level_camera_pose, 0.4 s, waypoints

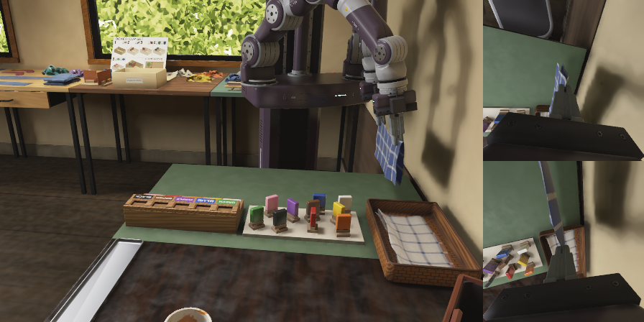R 399 315 971, 19 98 -9, 97 -20 -10, 2. L 419 317 1165, 20 98 -3, 97 -20 -12, 2. Base. Camera 525, 0 36 93, 100 0 0
R600579493519598491597480490002 L605579541520598497597480488002 B500500500

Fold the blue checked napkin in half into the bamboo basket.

R600580491519598491597480490001 L605580540520598498597480488003 B588468500
